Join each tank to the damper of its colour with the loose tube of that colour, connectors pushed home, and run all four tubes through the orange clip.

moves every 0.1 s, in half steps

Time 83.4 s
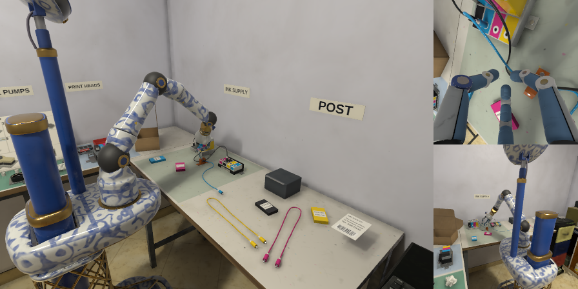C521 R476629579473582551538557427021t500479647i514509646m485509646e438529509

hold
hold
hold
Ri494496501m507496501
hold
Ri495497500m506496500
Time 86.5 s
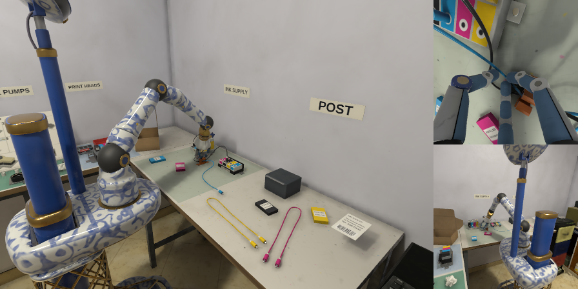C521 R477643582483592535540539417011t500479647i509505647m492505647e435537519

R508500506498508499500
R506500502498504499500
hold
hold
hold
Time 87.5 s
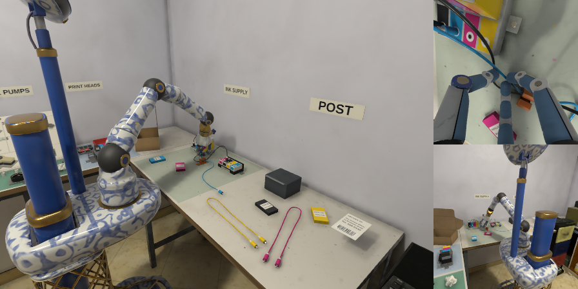C521 R479637583485593535537538415011t500479647i509505647m491505647e433536519

hold
hold
R500500500
R500498500
R501488498
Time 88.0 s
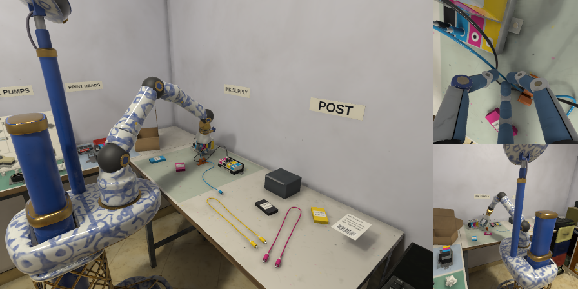C521 R478635583485593535537538415011t500479647i509505647m491505647e433535518

R500478497
R499470494
R499470492
R499480494
R500492497
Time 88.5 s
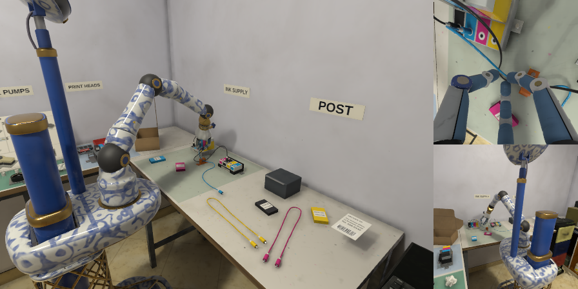C521 R478628582485593535537538415011t500479647i509505647m491505647e431531516

hold
hold
R491512498500492500500
R484524498497484500500
R487532497497486500500
R490534497500490500500
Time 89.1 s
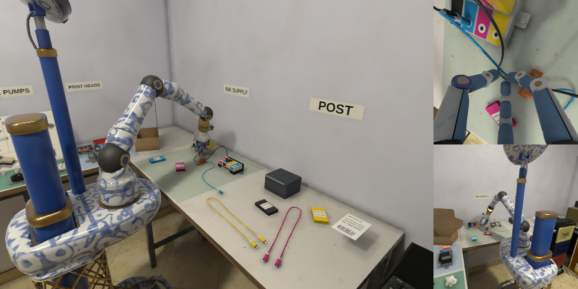C521 R476633581482593532544537418011t500479647i509505647m491505647e432533517

R491534495
R495536496
R498536499500502500500
R500534500500506500500
R508522506500514500500
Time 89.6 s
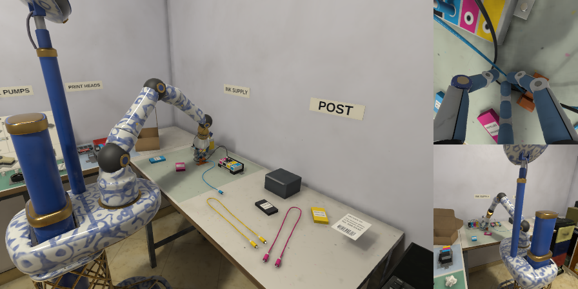C521 R475643581482593533544537418011t500479647i509505647m491505647e434536519

R517510514500522500500
R524506518500524500500
R525502520500524500500
R527500521501524498500
R530500521501522498500
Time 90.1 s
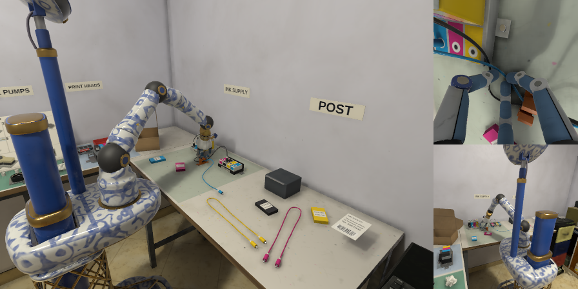C521 R481644586489593536526537411011t500479647i508505646m491505647e434540522

R530500521500522500500
R527500521500520500500m501501500
R522500517500518500500
R519500515501516498500
hold
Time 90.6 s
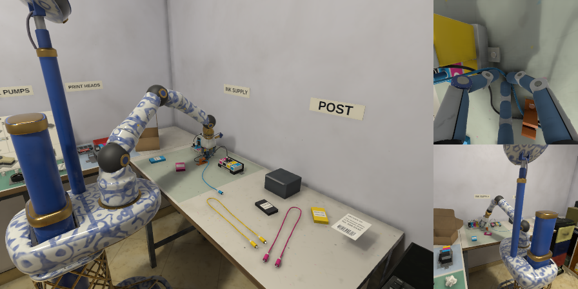C521 R488644591496593537509537408011t500479647i509505647m491505647e435544525

hold
hold
Rm502501500
hold
hold
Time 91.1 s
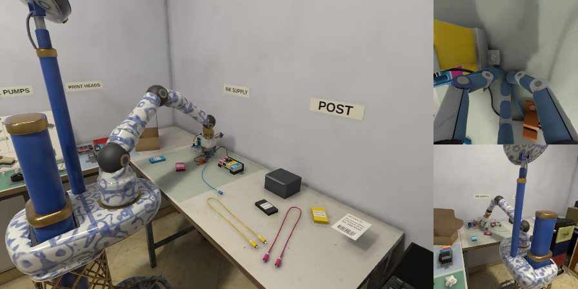C521 R488644591497593537509537408011t500479647i509505647m491505647e435544525

R503502500m502501499
R503498500
R501488498
R501476498m501501500
R501464496m499500500
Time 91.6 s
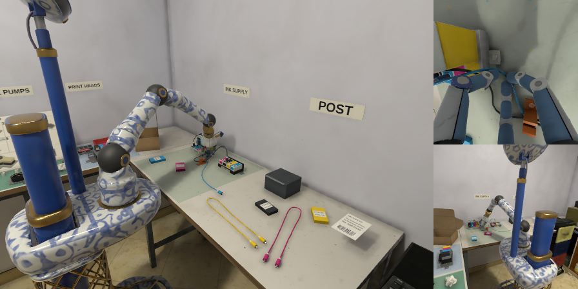C521 R489642590497593537509537408011t500479647i509505647m492506646e434543524

R501456493
R497452488
R495452486
R495454486
R497472490
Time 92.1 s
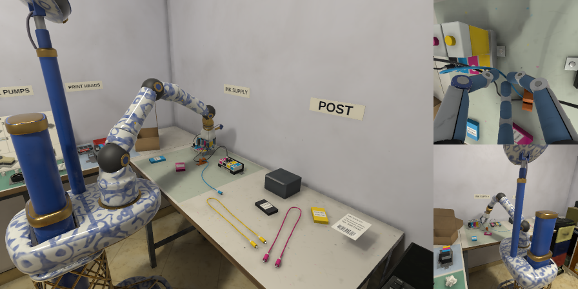C521 R488629588497593537509538408011t500479647i509505647m491505646e431536520

hold
hold
R500500500
R500496497
R498478493
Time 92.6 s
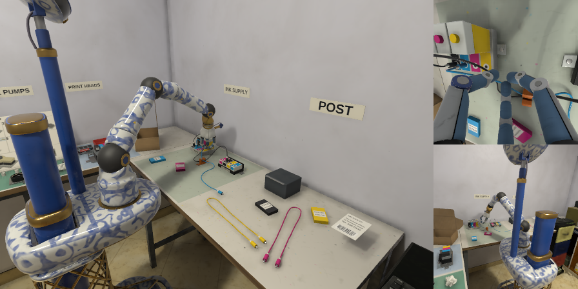C521 R488628587497593537509537408011t500479647i509505647m491505646e431535519

R495458486
R496464489
hold
R500498500499500502500
hold
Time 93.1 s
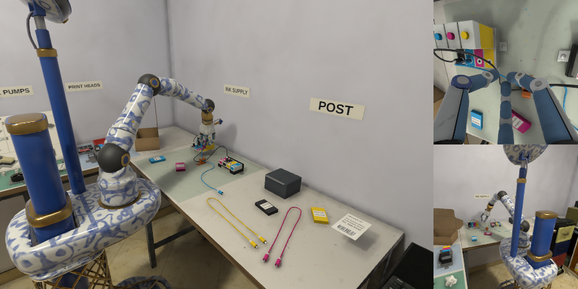C521 R487622585496593537508537408011t500479647i509505647m491505646e429532517

hold
hold
hold
R500500500
hold
